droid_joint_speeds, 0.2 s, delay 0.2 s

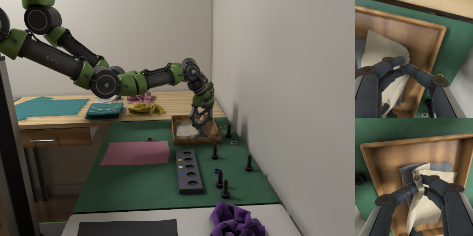R joints -24 50 46 -15 -64 -153, 736 44 53, -9 0 -100, -100 0 9, 0, tips 0 2 142, 12 15 145, -12 13 146. L joints -3 41 62 -6 -64 -170, 771 191 57, 0 0 -100, 99 10 0, 0, tips 0 -10 139, 12 -24 145, -12 -22 145. Torso joints 554. Base. Camera 589 -1149 509, 4 94 -33, 100 -5 -2

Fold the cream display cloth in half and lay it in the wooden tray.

[-0.02, -0.13, 0.44, 0.02, -0.24, -0.05, 1.00, 0.000, 0.000, 0.000, 0.000, 0.000, 0.000, 0.000, 0.000, 0.000, -0.01, -0.10, 0.40, 0.01, -0.30, 0.00, 1.00, 0.000, 0.000, 0.000, 0.000, 0.000, 0.000, 0.000, 0.000, 0.000, 0.000, 0.000, 0.000, 0.00]
